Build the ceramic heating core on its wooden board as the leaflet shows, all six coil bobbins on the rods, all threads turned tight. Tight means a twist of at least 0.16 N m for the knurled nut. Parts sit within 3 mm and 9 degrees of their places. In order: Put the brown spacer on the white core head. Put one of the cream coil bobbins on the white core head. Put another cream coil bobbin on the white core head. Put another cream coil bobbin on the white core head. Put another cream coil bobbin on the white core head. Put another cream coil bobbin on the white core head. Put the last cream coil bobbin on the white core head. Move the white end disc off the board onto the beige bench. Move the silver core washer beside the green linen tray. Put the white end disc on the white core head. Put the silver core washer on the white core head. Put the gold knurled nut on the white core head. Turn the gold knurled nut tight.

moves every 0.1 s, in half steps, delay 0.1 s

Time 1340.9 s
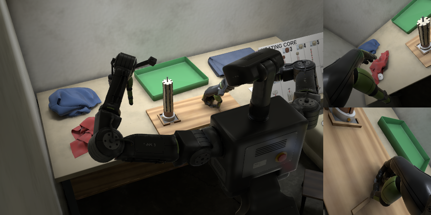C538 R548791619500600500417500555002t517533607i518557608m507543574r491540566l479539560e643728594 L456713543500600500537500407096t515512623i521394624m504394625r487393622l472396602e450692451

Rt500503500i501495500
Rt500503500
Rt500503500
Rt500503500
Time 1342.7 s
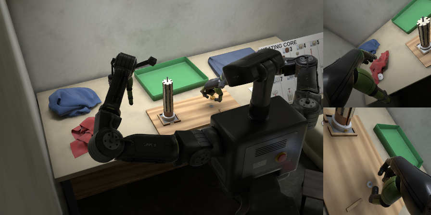C538 R548780619500600500417500555017t517524606i517570608m507543574r490540566l478539559e643722593 L456713543500600500537500407096t515512623i521394624m504394625r487393622l472396602e450692451

R501498498
R501502498
R501516498
R503532500
R503538500
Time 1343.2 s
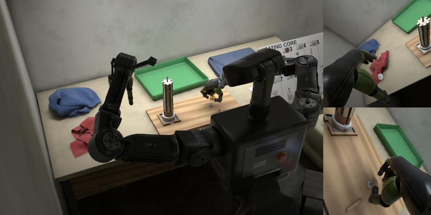C538 R548782619500600500417500555018t517524606i517570608m507543574r490540566l478539559e643723594 L456713543500600500537500407096t515512623i521394624m504394625r487393622l472396602e450692451

R502538501
R502530501
R503520500
hold
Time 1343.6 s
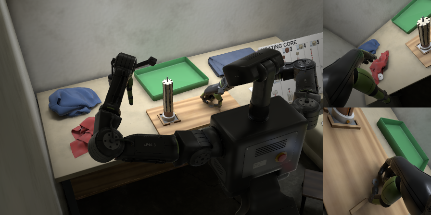C538 R548791619500600500417500555018t517524606i517570608m507543574r490540566l478539559e643727594 L456713544500600500537500407096t515512623i521394624m504394625r487393622l472396602e450692451

R501502498
hold
hold
Rt500505500i500495500
hold
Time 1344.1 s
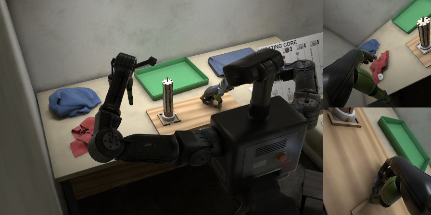C538 R548791619500600500417500555017t517525606i517569608m507543574r490540566l478539559e642728594 L456713543500600500537500407096t515512623i521394624m504394625r487393622l472396602e450692451

Ri501495500
Ri501495500
Ri501495500
Rt500501500i500495500
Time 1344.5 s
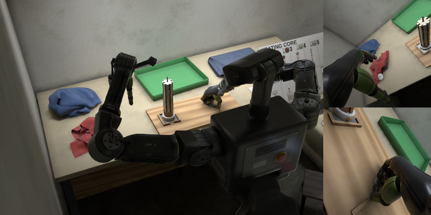C538 R548792619500600500417500555009t517529606i518563608m507543574r490540566l478539559e642728594 L456713543500600500537500407096t515512623i521394624m504394625r487393622l472396602e450692451

Rt500503500i500495500
Rt500504500i500495500
Rt501504500i501495500
Rt501504500i500501500
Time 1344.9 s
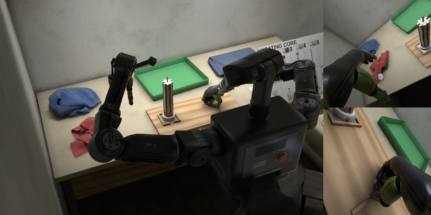C538 R548791619500600500417500555002t517533606i518557608m507543574r490540566l478539559e642728594 L456713543500600500537500407096t515512623i521394624m504394625r487393622l472396602e450692451

Ri500502500
Rt500503500
Rt500503500
Rt500500499i500497499r500500499
Rt500502498i501495498m500500497r500500497l501500498
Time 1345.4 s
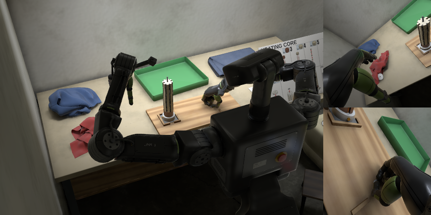C538 R548791619500600500417500555000t518537606i518559608m507544574r490540566l478539559e642728594 L456713543500600500537500407096t515512623i521394624m504394625r487393622l472396602e450692451

hold
Rt500502499m500500497r500500497l501500497
Rt500502501i500497501m499500502r500500502l500500502
hold
Rt500502501i500497501
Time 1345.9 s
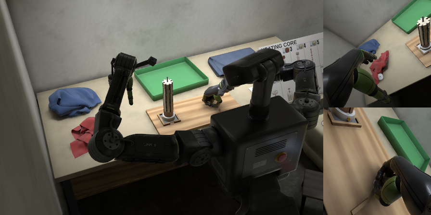C538 R548791619500600500417500555000t518539605i519553607m506543572r491540564l479539558e642728594 L456713543500600500537500407096t515512623i521394624m504394625r487393622l472396602e450692451

Rt500504501
Rm500500501
Rt500501499
Rt500502498i500496498m500500498r500501498l500500498
Rt501504497i501495497m500500497r500500497
R503496500t501504498r500500498l501500498
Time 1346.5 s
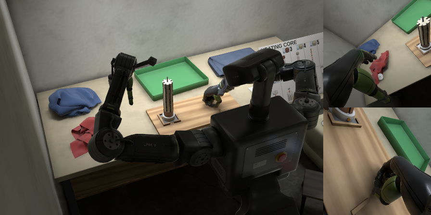C538 R548791619500600500417500555000t518540606i519552608m506543574r490540566l479539559e642728594 L456713543500600500537500407096t515512623i521394624m504394625r487393622l472396602e450692451

R503486500t500499499i500501499
R503472500t499491500i498512500m500500502r500500501l500500501
R502464497t499485501i498516500r500500502l500500502
R502460497t500488500i498516501e502474501
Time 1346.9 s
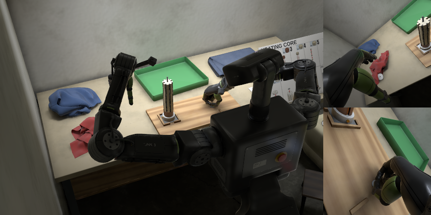C538 R548789619500600500417500555000t517538606i519554607m506543571r491540564l479539558e643727594 L456713544500600500537500407096t515512623i521394624m504394625r487393622l472396602e450692451

R503462500t500490501m500500502
R502468501t500496500
R503482500
R501492498
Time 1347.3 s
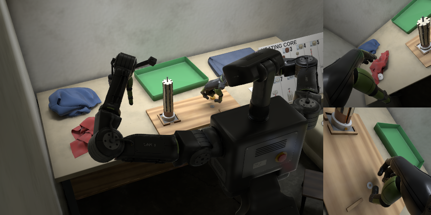C538 R548781619500600500417500555017t517525607i517569608m506543574r491540566l479539559e643722593 L456713543500600500537500407096t515512623i521394624m504394625r487393622l472396602e450692451

hold
hold
R503486500500496500500
R504478498500490500500
R505478496500484500500
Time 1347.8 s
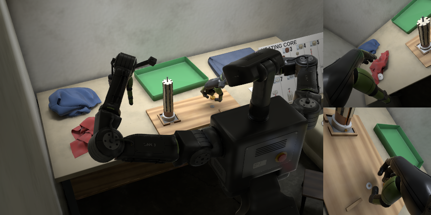C538 R548779619500600500415500553017t517524607i517570608m506543574r491540566l479539559e644721593 L456713544500600500537500407096t515512623i521394624m504394625r487393622l472396602e450692451

R505486494500478500500
R505496494500474500500
R506506495500476500500
R505516496500482500500
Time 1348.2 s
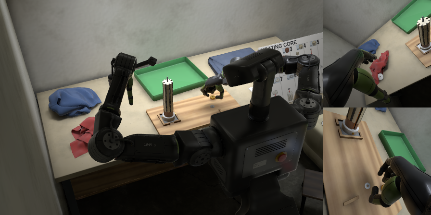C538 R549777618500600500409500541017t517524607i517570608m506543574r491540566l479539559e645721593 L456713543500600500537500407096t515512623i521394624m504394625r487393622l472396602e450692451

R504520498499488502500
R502514497
hold
hold
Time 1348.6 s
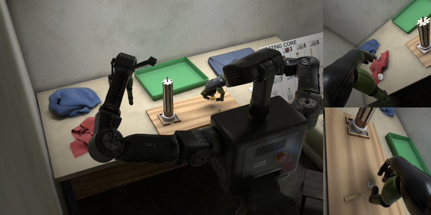C538 R549781618500600500405500532017t517524607i517570608m506543574r491540566l479539559e645723593 L456713544500600500537500407096t515512623i521394624m504394625r487393622l472396602e450692451

R503514500
R503530502
R503538502
R503536502e494510501
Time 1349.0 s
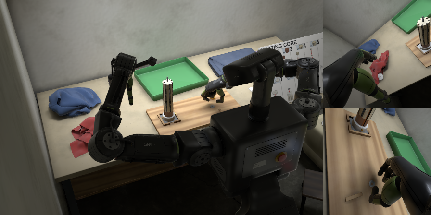C538 R549785618500600500405500532017t517524607i517570608m506543574r491540566l479539559e645726593 L456713543500600500537500407096t515512623i521394624m504394625r487393622l472396602e450692451

R502528501
R500518500
hold
hold
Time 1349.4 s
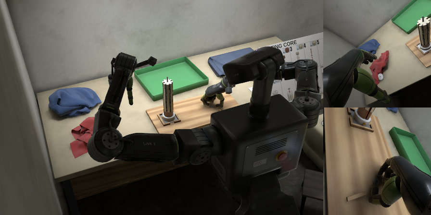C538 R549791618500600500405500532017t517524607i517570608m506543574r491540566l479539559e644727593 L456713544500600500537500407096t515512623i521394624m504394625r487393622l472396602e449692451

hold
hold
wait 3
Rt501505500i501495500
hold
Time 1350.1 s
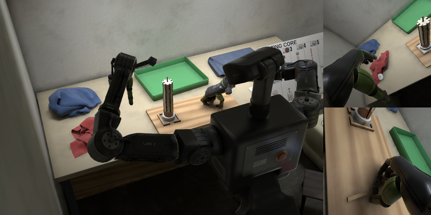C538 R549791618500600500405500532017t517524607i517569608m506543574r491540566l479539559e644727593 L456713544500600500537500407096t515512623i521394624m504394625r487393622l472396602e449692451

Ri500495500
Rt500502500i500495500
Ri500495500
Rt500502500i501495500
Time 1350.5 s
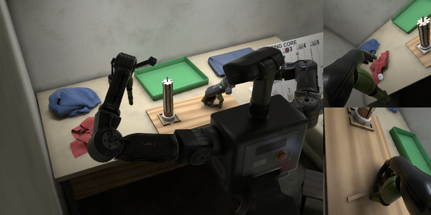C538 R549791618500600500405500532009t518529607i518563608m506543574r491540566l479539559e644727593 L456713543500600500537500407096t515512623i521394624m504394625r487393622l472396602e449692451

Rt500503500i501494500
Rt500504500i501494500
Rt500504500i501494500
Rt500504500i501494500
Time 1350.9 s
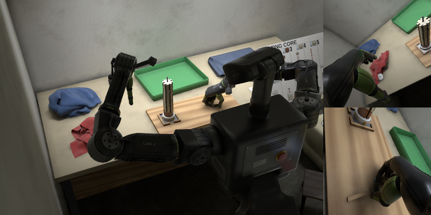C538 R549791618500600500405500532002t518533607i519556608m506543574r491540566l479539559e644727593 L456713543500600500537500407096t515512623i521394624m504394625r487393622l472396602e449692451

Ri500495499
Rt500503499
Rt500503499
Rt500504500
Rt500504500
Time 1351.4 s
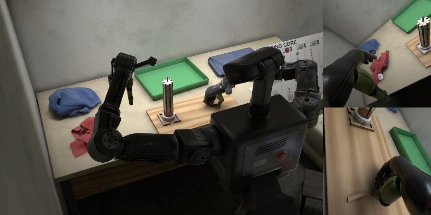C538 R549791618500600500405500532000t518538606i519551608m506543574r491540566l479539559e644727593 L456713543500600500537500407096t515512623i521394624m504394625r487393622l472396602e449692451

Rt500504500
Rt500500499
Rt500502498i501497498m500501498r499500499l500500499
Rm500500497r500500498l500500498
R503490500t500501499i500499499m500500498
R503478500t500494502i499508501r500500499l500500499
R501468498t500488502i498516501m500500502r500500502l500500501
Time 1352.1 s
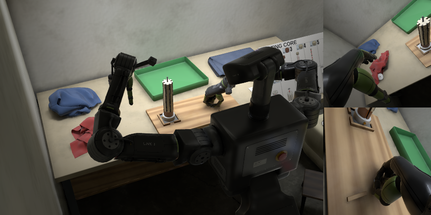C538 R550790619500600500405500532000t517539606i519551607m506543572r490540564l479539558e645727593 L456713544500600500537500407096t515512623i521394624m504394625r487393622l472396602e449692451

R501462498t499486501i498517500l500500502
R502462497i498512500
R504464498t500494500
R503474500t500498499
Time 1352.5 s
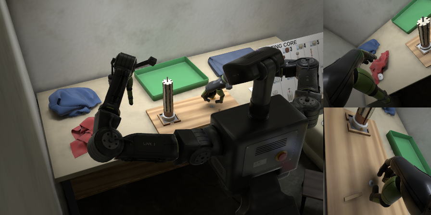C538 R549783618500600500405500532015t517526607i517568608m506543574r490540566l479539559e645724593 L456713543500600500537500407096t515512623i521394624m504394625r487393622l472396602e449692451

hold
hold
hold
hold
R501516498
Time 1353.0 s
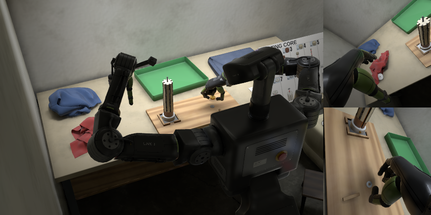C538 R549780618500600500405500532017t517524606i517570608m506543574r490540566l479539560e645723593 L456713544500600500537500407096t515512623i521394624m504394625r487393622l472396602e449692451

R502532497
R502540497
R501538498
R501530498
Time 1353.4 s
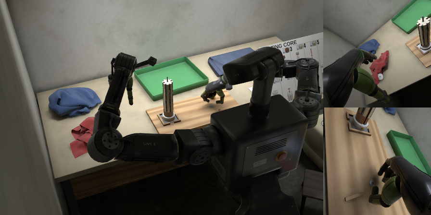C538 R550786618500600500405500532017t517524606i517570608m506543574r490540566l479539560e645726593 L456713543500600500537500407096t515512623i521394624m504394625r487393622l472396602e449692451

R501518498e497502500
R501508498
hold
hold
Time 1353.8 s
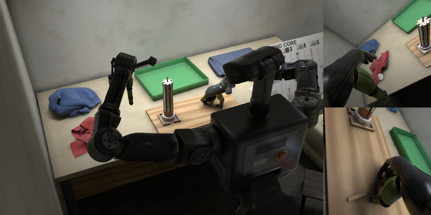C538 R549791618500600500405500532017t517524606i517570608m506543574r490540566l479539560e644727593 L456713544500600500537500407096t515512623i521394624m504394625r487393622l472396602e449691451

hold
Rt501505500i501495500
hold
R503498500i501495500
Rt500502500i500495500
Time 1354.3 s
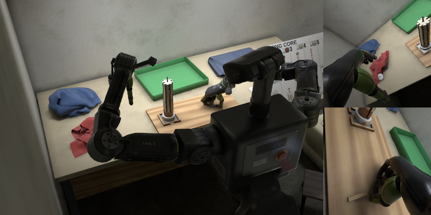C538 R549791618500600500405500532011t518528606i518565608m506543574r490540566l479539560e644727593 L456713543500600500537500407096t515512623i521394624m504394625r487393622l472396602e449692451

Ri501495500
Rt500501500i501495500
Rt500503500i501495500
Rt500504500i500495500
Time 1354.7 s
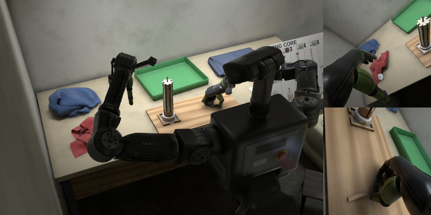C538 R549791618500600500405500532007t518530606i519560608m506543574r490540566l479539560e644727593 L456713543500600500537500407096t515512623i521394624m504394625r487393622l472396602e449692451

Rt500504500i500495500
Rt500504500i500495500
Rt500503500i501495499
Rt500503500
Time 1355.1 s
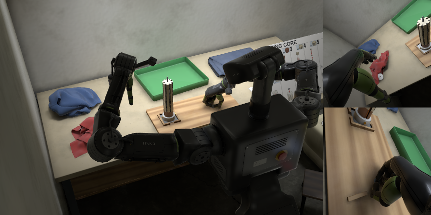C538 R549791618500600500405500532000t518535606i519554608m506543574r490540566l479539560e644727593 L456713543500600500537500407096t515512623i521394624m504394625r487393622l472396602e449692451

Rt500503500
Rt500504500
Rt500504500
Rt500504500
Rt500502499
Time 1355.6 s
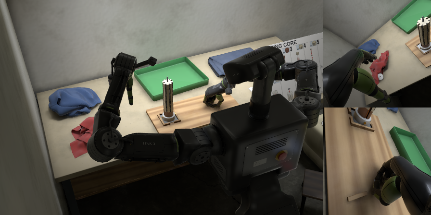C538 R549791618500600500405500532000t518539607i520552608m506543574r490540566l479539560e644727593 L456713543500600500537500407096t515512623i521394624m504394625r487393622l472396602e449692451

Rt500502498i500497499m500500499r500500499l500500499
Rm500500497r500500497l500500498
R501496498m500500498r500500498l501500498
R503484500t500498500i500503500
R503472500t500491501i499512501m500500502r500500501l500500501
R501464498t499486501i498516500r500500502l500500502
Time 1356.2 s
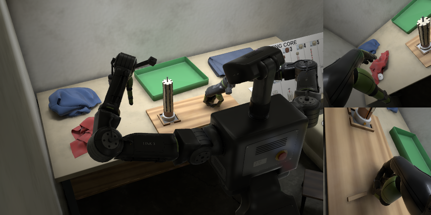C538 R550789618500600500405500532000t517538606i519552607m506543572r490540564l479539558e645726593 L456713544500600500537500407096t515512623i521394624m504394625r487393622l472396602e449692451

R501462498t500489499i498516500m500500502
R504464498t499491500
R503468500t500496500
R503480500
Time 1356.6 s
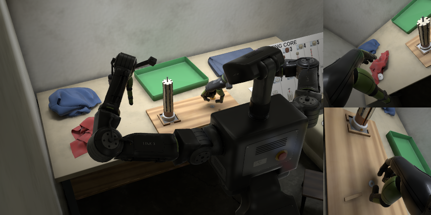C538 R550782618500600500405500532016t517525606i517570608m506543574r490540566l479539559e645723593 L456713543500600500537500407096t515512623i521394624m504394625r487393622l472396602e449692451

R501492498
hold
hold
R503516500
R503534500
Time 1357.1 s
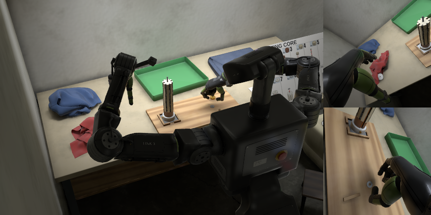C538 R549780618500600500405500532018t517524607i517570608m506543574r490540566l479539559e645723593 L456713544500600500537500407096t515512623i521394624m504394625r487393622l472396602e449692451

R503542500
R503538500
R501530498
R501518498e496502502
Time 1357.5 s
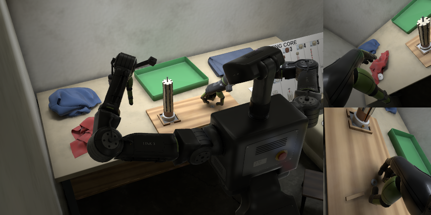C538 R550789618500600500405500532018t517524607i517570608m506543574r490540566l479539559e645728593 L456713544500600500537500407096t515512623i521394624m504394625r487393622l472396602e449692451

R501508498
hold
hold
hold
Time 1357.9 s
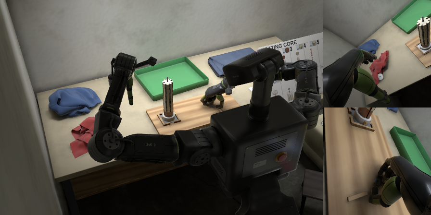C538 R549791618500600500405500532018t517524607i517570608m506543574r490540566l479539559e644727593 L456713543500600500537500407096t515512623i521394624m504394625r487393622l472396602e450692451

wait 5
R503500500t500505500i500495500
hold
Ri500495500
Ri501495500
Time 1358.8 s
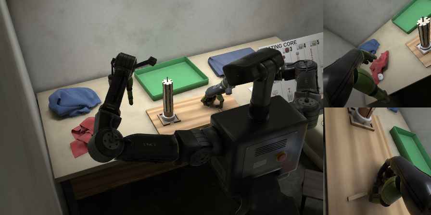C538 R550792618500600500405500532012t517528607i517566608m506543574r490540566l479539559e644728593 L456713543500600500537500407096t515512623i521394624m504394625r487393622l472396602e450692451

Ri501495500
Rt500497500i501495500
Rt500496500i500495500
Ri500495500
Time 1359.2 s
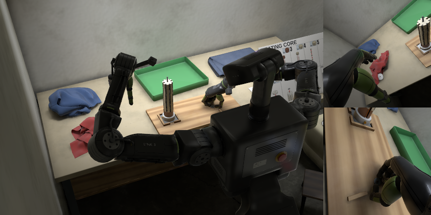C538 R550792618500600500405500532010t517528607i518561608m506543574r490540566l479539559e644728593 L456713543500600500537500407096t515512623i521394624m504394625r487393622l472396602e450692451

Ri500495500
Ri501495500
Ri501495500
Ri500497500
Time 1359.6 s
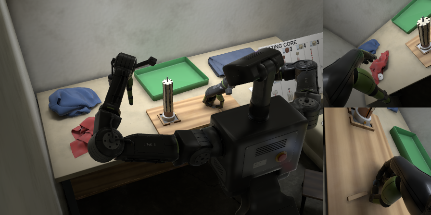C538 R550792618500600500405500532009t517525607i519555608m506543574r490540566l479539559e644728593 L456713543500600500537500407096t515512623i521394624m504394625r487393622l472396602e450692451

Rt500504499i500498498m500500499r500500499l500500499
Rt500506498i500497497m500500497r500500497l500500497
Ri501497497
R501498498i501494497m500500497r500500497
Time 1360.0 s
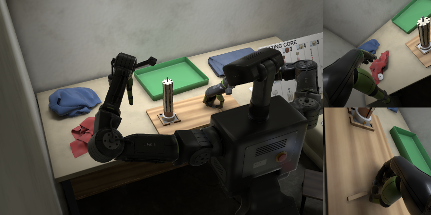C538 R550792618500600500405500532008t517527607i518556609m506543572r490540564l479539558e644727593 L456713543500600500537500407096t515512623i521394624m504394625r487393622l472396602e450692451

Rm500500497r500500497l501501498
Rm500500497l501501498
Rm500500497r500500497l501501498
R501494498t500506497i502490494m500500497r500501498l500500498
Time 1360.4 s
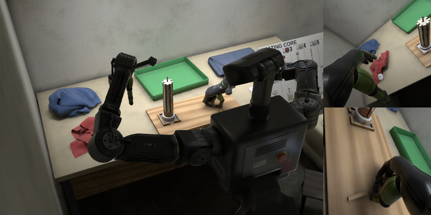C538 R550791618500600500405500532008t517528607i518557609m507543569r491540561l479540555e644727593 L456713543500600500537500407096t515512623i521394624m504394625r487393622l472396602e450692451

R501488498t501510495i503486492m500500497l500500498
R503482500t501511494i503485490m500500497r499501498l500500498
R503478500m500501498l500501498
R497466498t500510493i503486491m500501498r499501498
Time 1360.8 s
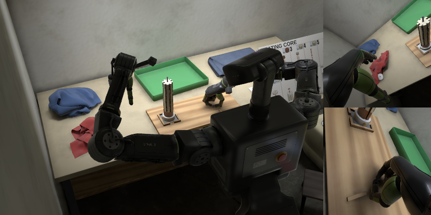C538 R550790618500600500405500532007t518529609i518557610m507543565r490541559l479540553e645727593 L456713544500600500537500407096t515512623i521394624m504394625r487393622l472396602e450692451

R489446495500502500500
R476430492500506500500
R461418489500510500500m500501499r500501499l500501499
R448412487501512498500e453450510
